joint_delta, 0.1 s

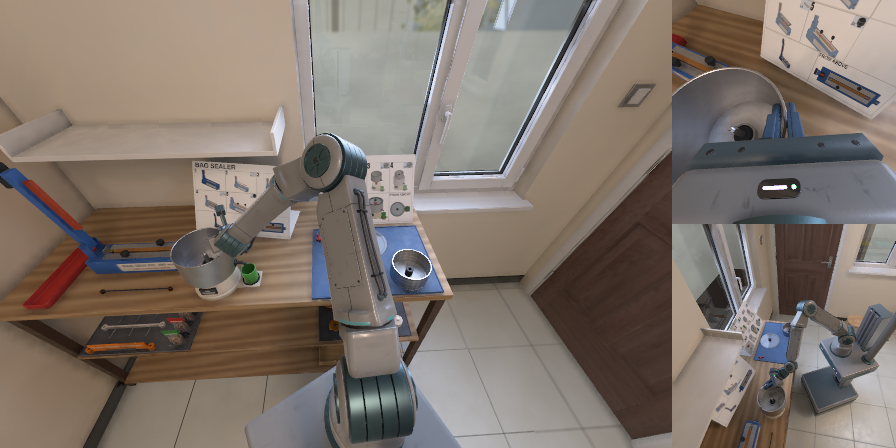R joints 24 47 49 114 45 -39 119, 683 123 990, 79 6 -61, 7 -100 -1, 8. Torso joints 570. Base. Head -31 43. Camera -5 107 1587, 63 -38 -68, -51 -86 0

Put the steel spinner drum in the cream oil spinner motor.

R504503503502495501506492 B500500500
